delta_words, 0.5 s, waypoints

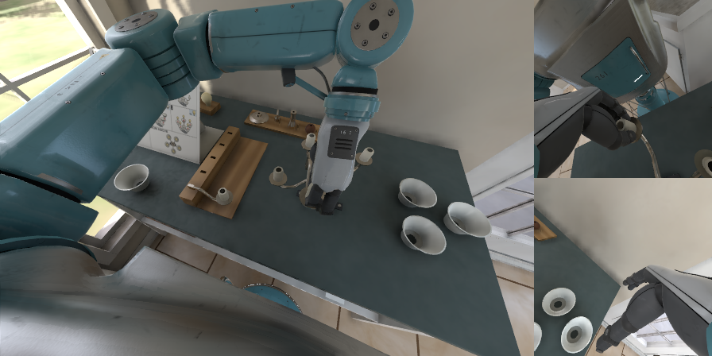R 527 198 198, 0 100 0, 35 0 94, 96, tips 15 -12 123, 21 106 124, 4 106 125. L 84 279 162, -1 99 10, 12 -10 99, 18, tips 15 -30 124, 22 -63 125, 4 -63 125. Base. Head 20 56. Camera 506, 0 83 56, 100 0 0

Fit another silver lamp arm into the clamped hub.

R right 0 tipaway 0t500500500 L right 33 down 38 near 25 tipnear 1 cw 14 tipright 1 close 15t501486496i499509497m500505498 B500500500
